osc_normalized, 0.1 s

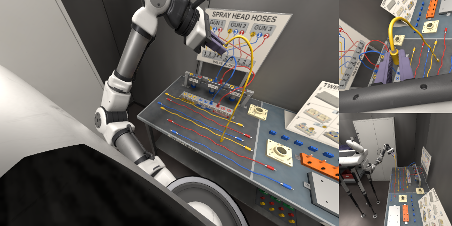R 652 114 468, 56 -67 -50, -83 -45 -32, 13. Base. Camera 236 42 596, 56 36 -75, 53 -85 0

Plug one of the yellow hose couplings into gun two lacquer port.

[-0.002, 0.123, -0.065, -0.009, 0.006, 0.024, 1.00, 0.000, 0.000, 0.000]
